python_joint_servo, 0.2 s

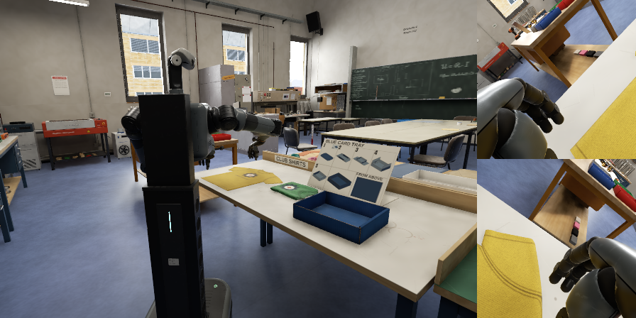R joints 47 65 -51 78 93 -46 -21, 677 -341 897, 1 3 -100, 82 57 3, 44, tips 17 17 123, 26 77 124, 6 78 124, -15 79 121. L joints 29 11 -69 107 -20 -113 90, 450 -40 898, 18 9 -98, -90 -39 -20, 47, tips 17 -15 124, 26 -78 125, 6 -79 125, -15 -78 121. Torso joints 670. Base. Camera -1137 -360 1292, 97 7 -22, 6 -100 -2
right.servo_j([0.820, 1.134, -0.886, 1.363, 1.620, -0.801, -0.371])
right.gripper.move(0.044)
right.move_thumb(0.017, 0.017, 0.123)
right.move_index(0.026, 0.077, 0.124)
right.move_middle(0.006, 0.078, 0.124)
right.move_ring(-0.015, 0.079, 0.121)
left.servo_j([0.501, 0.184, -1.210, 1.875, -0.343, -1.964, 1.579])
left.gripper.move(0.047)
left.move_thumb(0.017, -0.015, 0.124)
left.move_index(0.026, -0.078, 0.125)
left.move_middle(0.006, -0.079, 0.125)
left.move_ring(-0.015, -0.078, 0.121)
torso.move(0.670)
base.move(0.000, 0.000, 0.000)

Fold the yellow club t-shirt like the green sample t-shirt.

right.servo_j([0.823, 1.096, -0.893, 1.305, 1.619, -0.804, -0.405])
right.gripper.move(0.047)
right.move_thumb(0.016, 0.015, 0.123)
right.move_index(0.027, 0.079, 0.124)
right.move_ring(-0.016, 0.079, 0.121)
left.servo_j([0.480, 0.158, -1.188, 1.841, -0.310, -1.948, 1.588])
left.move_middle(0.006, -0.078, 0.125)
left.move_ring(-0.016, -0.078, 0.121)
